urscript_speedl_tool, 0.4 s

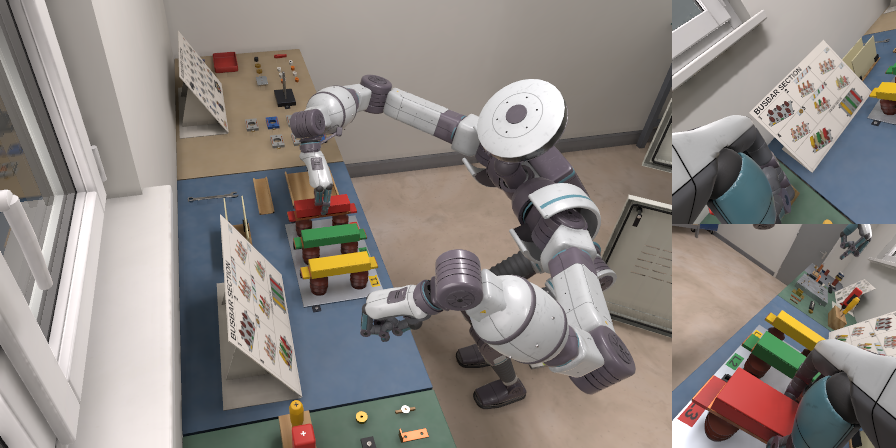R -26 1140 1385, 0 100 0, 20 0 -98, 25, tips 21 26 153, 22 88 154, 9 55 79. L 119 957 734, 0 100 0, 98 0 -22, 0, tips 30 -55 100, 26 -59 154, 8 -55 93. Base. Camera 1262, 1 66 75, 100 -2 0

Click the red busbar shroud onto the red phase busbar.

speedl(in_tool([0.002, 0.000, 0.006, 0.00, 0.00, 0.00]), a=5) # right
rq_move(234) # right
set_thumb([0.000, 0.000, 0.000]) # right
set_index([0.000, 0.000, 0.000]) # right
set_middle([0.000, 0.000, 0.000]) # right
speedl(in_tool([0.000, 0.000, 0.000, 0.00, 0.00, 0.00]), a=5) # left
rq_move(255) # left
set_thumb([0.000, 0.000, 0.000]) # left
set_index([0.000, 0.000, 0.000]) # left
set_middle([0.000, 0.000, 0.000]) # left
set_base([0.000, 0.000, 0.000])
